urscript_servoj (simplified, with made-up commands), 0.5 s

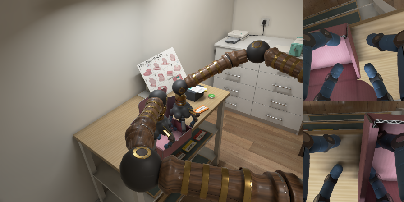R joints 24 99 -116 80 104 -69 7, 776 -127 821, -1 -3 -100, 73 69 -3, 68, tips 0 -46 179, 43 1 178, 0 42 178, -46 0 179. L joints 36 97 -98 97 89 -77 -1, 744 134 910, 13 -1 -99, -46 88 -7, 72, tips 0 46 179, 46 0 179, -1 -45 179, -46 0 179. Torso joints 226. Base. Camera 172 698 1683, 60 -59 -54, -74 -67 -10
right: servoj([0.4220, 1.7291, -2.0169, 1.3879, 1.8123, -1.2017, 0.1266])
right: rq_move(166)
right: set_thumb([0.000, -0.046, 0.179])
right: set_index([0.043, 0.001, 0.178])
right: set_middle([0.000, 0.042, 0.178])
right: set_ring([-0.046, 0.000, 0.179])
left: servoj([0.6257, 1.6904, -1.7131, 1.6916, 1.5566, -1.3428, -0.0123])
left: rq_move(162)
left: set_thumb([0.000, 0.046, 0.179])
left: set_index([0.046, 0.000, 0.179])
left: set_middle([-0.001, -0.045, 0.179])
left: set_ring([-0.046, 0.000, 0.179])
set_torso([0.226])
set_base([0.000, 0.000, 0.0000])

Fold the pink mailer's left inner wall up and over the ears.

right: servoj([0.4046, 1.7260, -2.0526, 1.3883, 1.7754, -1.1997, 0.1586])
right: rq_move(167)
right: set_thumb([0.000, -0.045, 0.179])
right: set_index([0.029, 0.005, 0.175])
right: set_middle([0.003, 0.041, 0.178])
left: servoj([0.6532, 1.6957, -1.7147, 1.6312, 1.5769, -1.3328, -0.2817])
left: rq_move(161)
left: set_middle([0.000, -0.046, 0.179])
set_torso([0.224])
set_base([0.000, 0.000, 0.0002])
